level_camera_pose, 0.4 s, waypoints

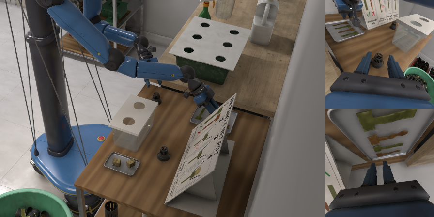R 313 1179 1322, 66 69 -29, 40 0 92, 21. L 30 1162 1491, 32 44 -84, -93 0 -36, 48. Base. Camera 1249, 4 66 75, 100 -6 0
R578795580566569471540500592021 L507791623532544416407500464048 B500500500

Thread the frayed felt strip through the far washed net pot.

R581806580565570470542500591021 L511801614
